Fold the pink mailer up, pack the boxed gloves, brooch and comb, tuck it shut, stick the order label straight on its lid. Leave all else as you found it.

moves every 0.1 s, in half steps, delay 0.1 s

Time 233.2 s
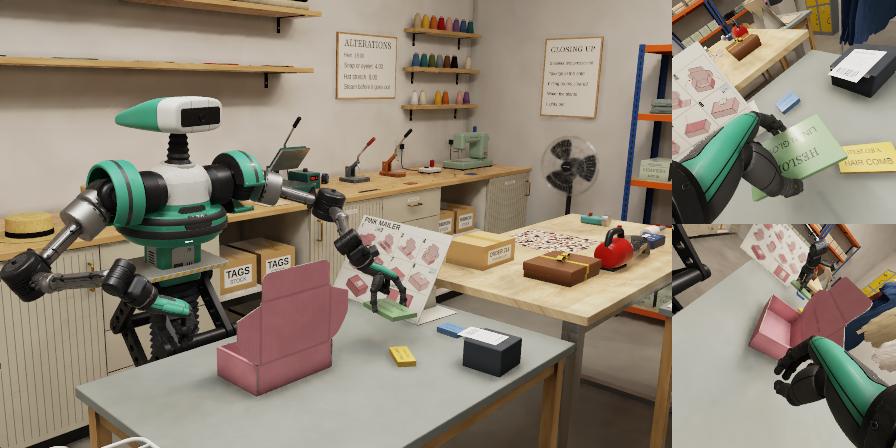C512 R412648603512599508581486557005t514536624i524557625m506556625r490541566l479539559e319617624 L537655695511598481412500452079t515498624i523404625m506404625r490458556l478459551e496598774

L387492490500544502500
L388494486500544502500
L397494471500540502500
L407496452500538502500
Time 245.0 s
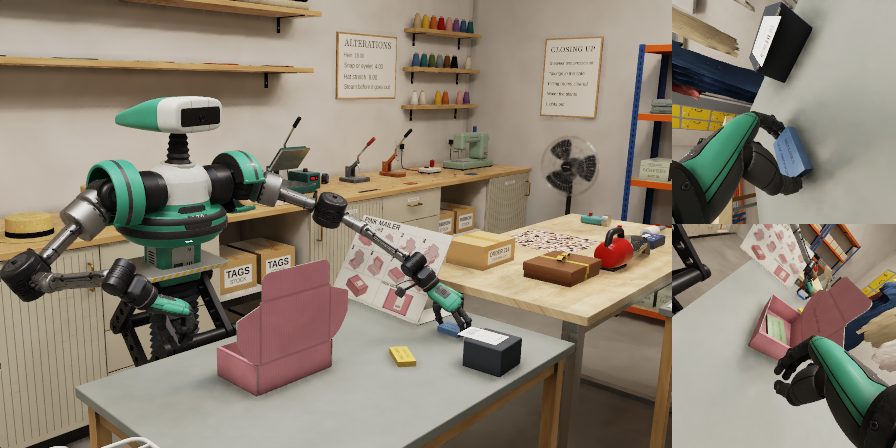C512 R412648603512599508581486557005t514536624i524557625m506556625r490541566l479539559e319617625 L590677712529592528429500571069t514495625i524410625m506410625r490459557l478459552e497600762

L460406484e505450556
L446414481r500499499
L428440476
L409466476
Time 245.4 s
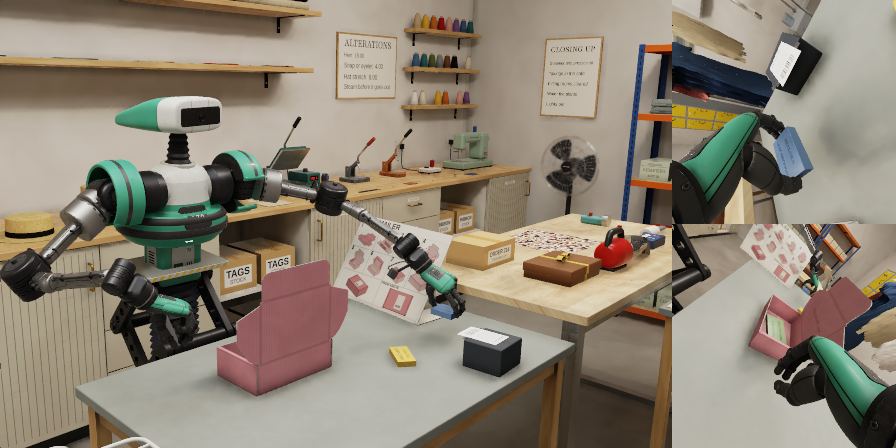C512 R412648603512599508581486557005t514536624i524557625m506556625r490541566l479539559e319617625 L583660709529591528429501570069t514495625i524411625m506410625r490458556l478458551e497592773

L398484477
L392492478
L389494476
L387496474
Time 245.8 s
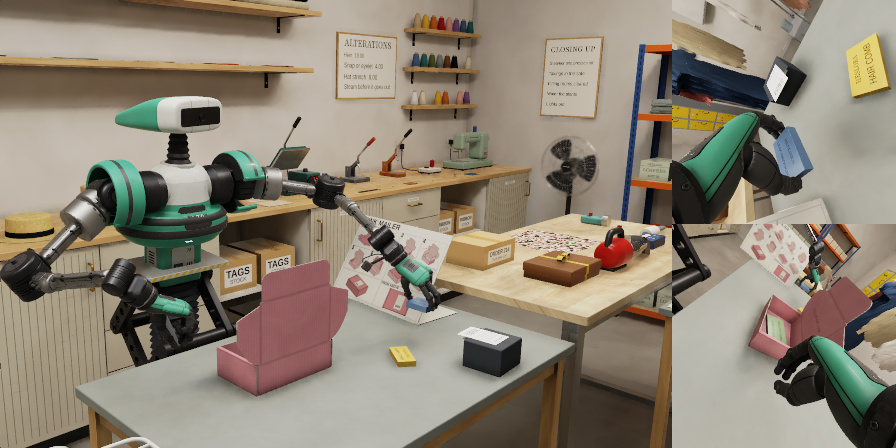C512 R412648603512599508581486557005t514536624i524557625m506556625r490541566l479539559e319617625 L563655705530591528429501570069t514495625i524411625m506410625r490457556l478458551e495589783

L387496476
L387496476
L389494476e502498496
L389494476500502502500t502482499
